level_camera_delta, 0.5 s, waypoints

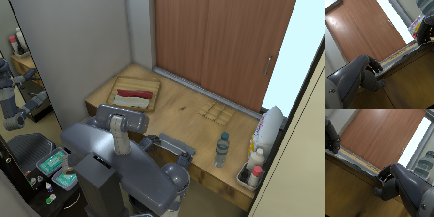R 104 1438 984, 30 63 72, 33 -77 54, 28, tips 15 26 124, 21 69 125, 4 70 125, -13 68 122, -28 70 110. L -53 1437 1089, 61 61 50, -42 79 -45, 27, tips 15 -27 124, 21 -68 125, 4 -70 125, -13 -67 122, -28 -70 109. Base. Camera 2235, -1 72 70, 100 1 0

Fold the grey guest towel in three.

R497496495506500496478t501511498i500491499m500491499r500491500l500491500 L499496499503500498488t500495500i500508500m500508500r500507500l500507500 B500500500
